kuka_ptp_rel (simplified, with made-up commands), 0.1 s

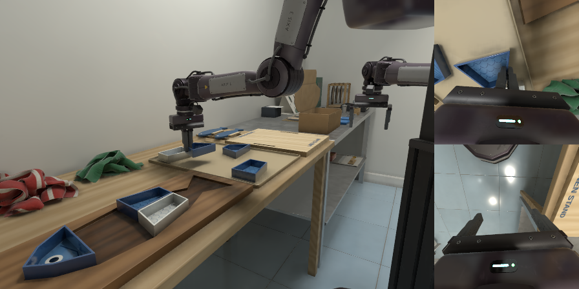R joints -11 1 0 108 13 -96 30, 392 -245 109, 0 0 -100, 68 73 0, 110. L joints 10 7 32 76 -2 -88 -18, 446 464 68, 0 0 -100, -23 97 0, 3. Torso joints 836. Base. Camera -477 589 314, 94 -24 -25, -25 -97 -3

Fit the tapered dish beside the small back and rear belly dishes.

L: PTP_REL {A1 -1.39, A2 -0.70, A3 1.69, A4 2.18, A5 -2.51, A6 -0.59, A7 -3.28}
L: GRIP(0.4)
